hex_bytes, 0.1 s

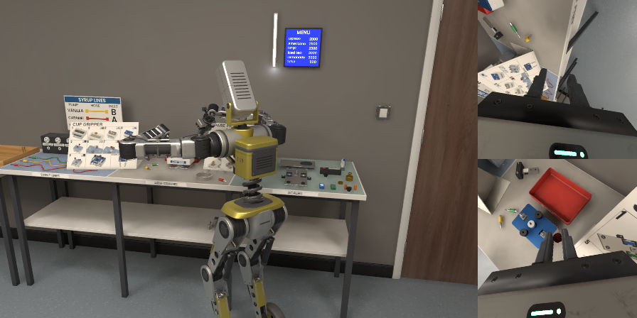R -232 518 2243, -42 78 47, 75 0 66, 17. L -469 565 1923, -44 75 50, -26 42 -87, 39. Base. Camera 1591, 0 29 96, 100 -1 0

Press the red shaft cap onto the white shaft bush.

83F7308DD83B7F27BEFFA800800800800800800A49800800800
